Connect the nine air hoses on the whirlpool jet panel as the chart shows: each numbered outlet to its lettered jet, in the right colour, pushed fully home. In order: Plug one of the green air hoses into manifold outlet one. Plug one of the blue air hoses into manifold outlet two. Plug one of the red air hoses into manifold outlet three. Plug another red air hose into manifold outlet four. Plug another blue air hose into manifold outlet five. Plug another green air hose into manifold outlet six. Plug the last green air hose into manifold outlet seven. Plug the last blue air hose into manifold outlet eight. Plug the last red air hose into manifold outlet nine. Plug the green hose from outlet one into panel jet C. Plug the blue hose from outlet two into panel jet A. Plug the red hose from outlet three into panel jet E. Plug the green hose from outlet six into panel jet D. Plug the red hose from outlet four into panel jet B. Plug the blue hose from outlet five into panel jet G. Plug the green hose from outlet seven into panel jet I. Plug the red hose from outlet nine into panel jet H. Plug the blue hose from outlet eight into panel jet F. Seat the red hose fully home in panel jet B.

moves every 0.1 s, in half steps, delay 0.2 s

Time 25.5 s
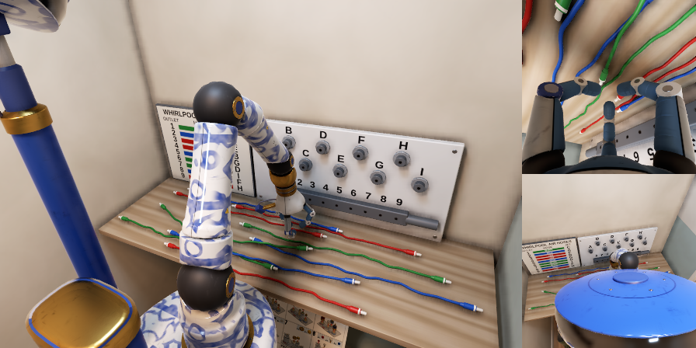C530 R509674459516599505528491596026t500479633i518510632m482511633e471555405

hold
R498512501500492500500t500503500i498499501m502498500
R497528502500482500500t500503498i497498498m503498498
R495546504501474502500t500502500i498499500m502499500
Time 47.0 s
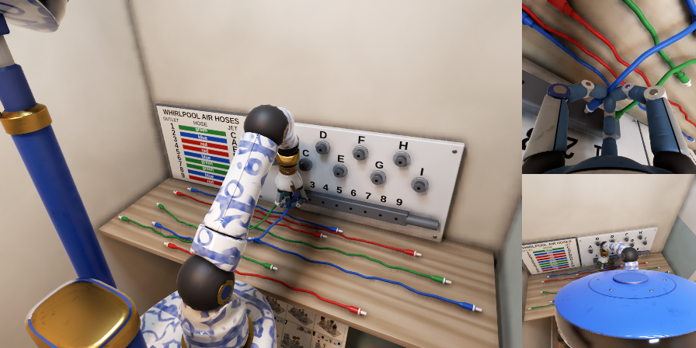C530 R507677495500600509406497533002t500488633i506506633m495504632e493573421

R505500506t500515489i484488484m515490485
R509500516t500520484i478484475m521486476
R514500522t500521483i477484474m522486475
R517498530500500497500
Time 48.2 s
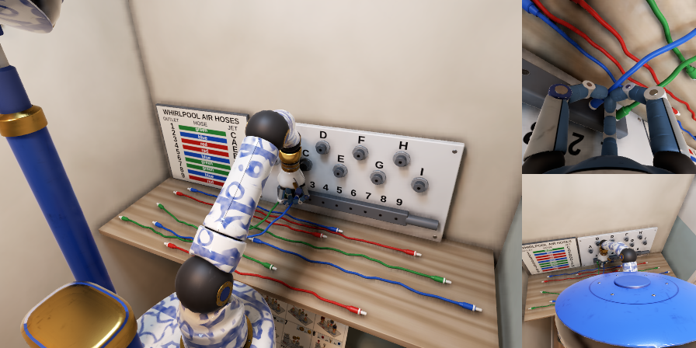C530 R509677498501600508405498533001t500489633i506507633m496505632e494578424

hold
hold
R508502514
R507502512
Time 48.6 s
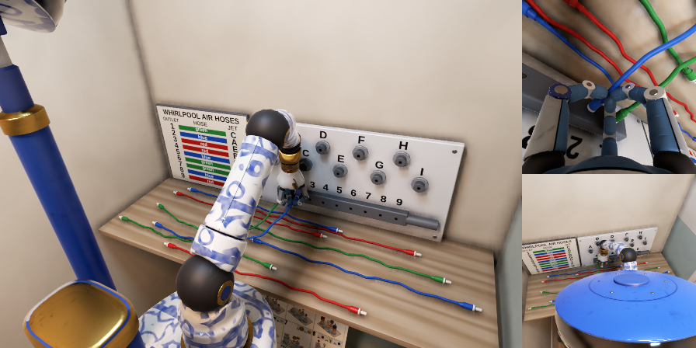C530 R509678497500600507406498533001t500489633i505507633m495505632e494577424

R505502511
R505500511
R504500509
R503500508
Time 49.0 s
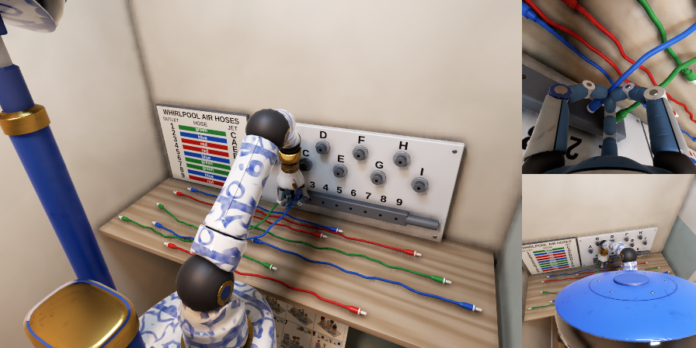C530 R509678497500600507406498533001t500489634i505507633m495505632e494577423

hold
R503500508
R502500506
R504500505
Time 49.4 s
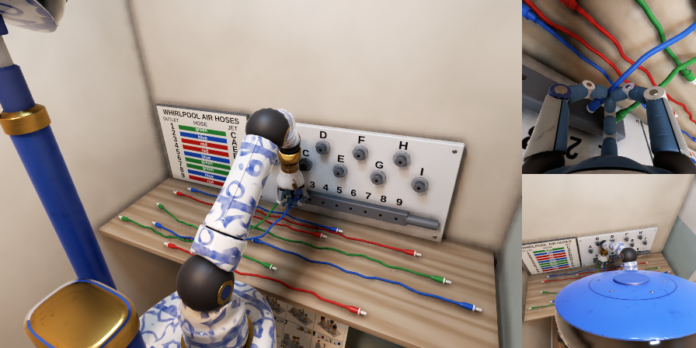C530 R509678497500600507405498533001t500489634i505507633m495505632e494576423

hold
Rt500517486i481485479m518488480
R502502506t500505493i494493491m505495492
Rt500493498i509502499m490504499
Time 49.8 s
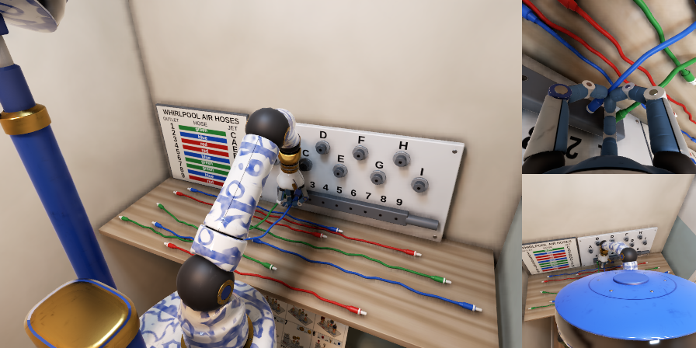C530 R509678496500600507405498533001t500489634i505507633m495505632e494576423

Rt500490499i513504500m486506500
Rt500490501i515505502m484507503
Rt500494501i511504502m491504502
Rt500499500m491503503
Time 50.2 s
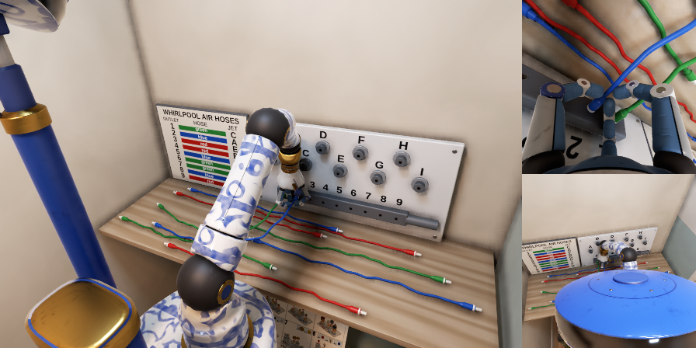C530 R509678497500600507405498533016t500481632i514509631m489507630e494576423

Ri500500501m492502502
Ri497499500m492502503
Rt500501500m491502503
Rm491502503
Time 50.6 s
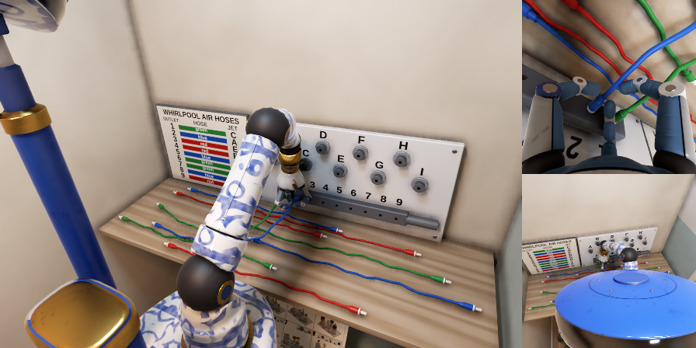C530 R509678497500600508405498532026t500478632i521511633m485510631e494576422

Rm491502503
R501500504m490502503
R500494500
R500484493497504500500
R504478485497516500500
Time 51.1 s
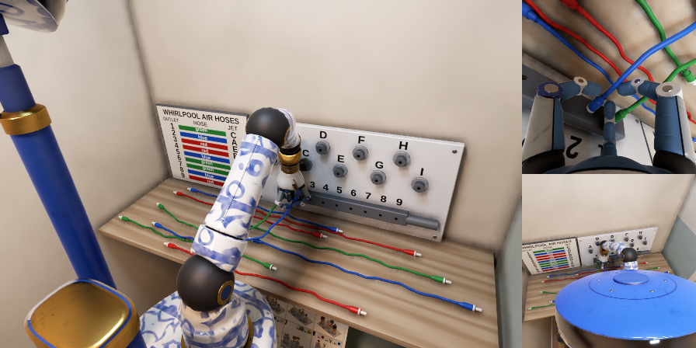C530 R509678496500600508405498532026t500479632i519511633m483511632e494575422

R506476478499532498500m498500501
R510482476499544498500m505499499
R514488478499550498500m506498498
R516490478499552498500m506498498
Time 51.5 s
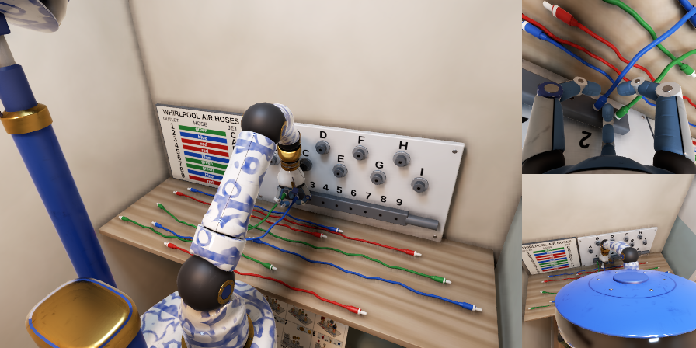C530 R510673493503600507412499548030t500479632i518511633m475512634e492572419

R517492480500552497500m503499499
R517494480500554497500
R517496480500554497500
R517498480502552496500
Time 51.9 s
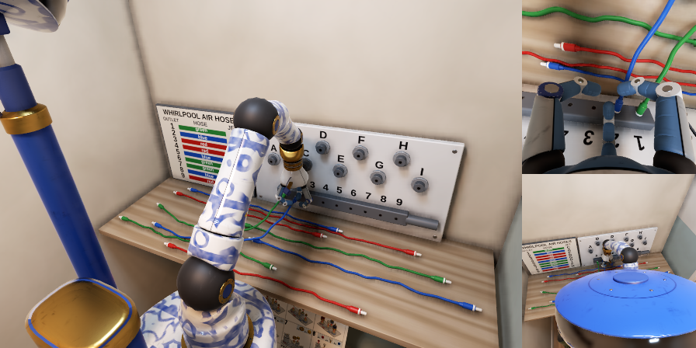C530 R513671488506600506438499579026t500479632i518511633m481511633e488568417

R519498481502552496500
R519498481503552498500
R519500481505552496500
R517502480504552495500
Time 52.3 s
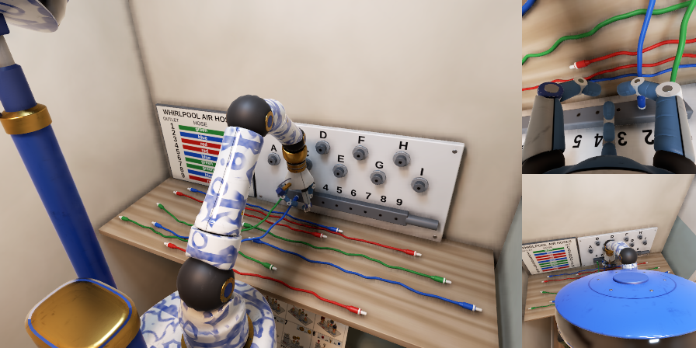C530 R518671484510599504475499597026t500479632i518511633m481511633e485566417

R519502481504552495500
R517506483506552495500
R517512483506552495500
R511514487505542496500
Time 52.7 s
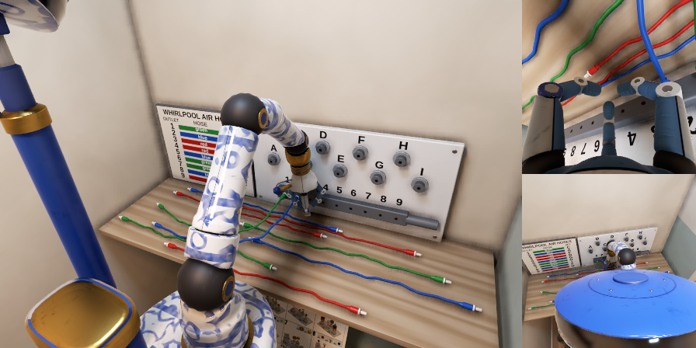C530 R522671479515599503515495599026t500479632i518511633m481511633e482565417

R507516492503526498500
R505512496502512499500
R502504499
hold
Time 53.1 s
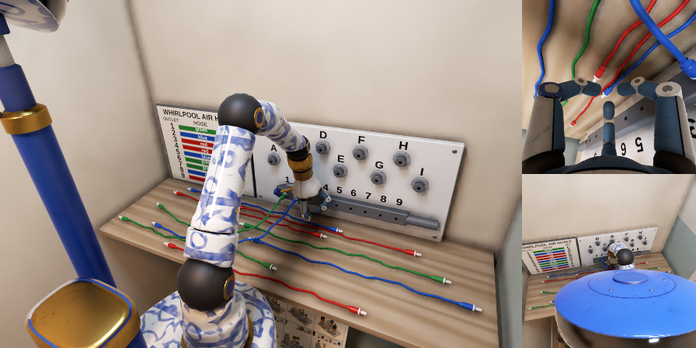C530 R524675477517598502541491591026t500479632i518511633m481511633e480566418

hold
R497512500500500500500i499499500m501500500
R493530500500502500500i498499499m502499499
R493550500t500504498i494496497m506497497
R493564500t500501499i498499499m501499499
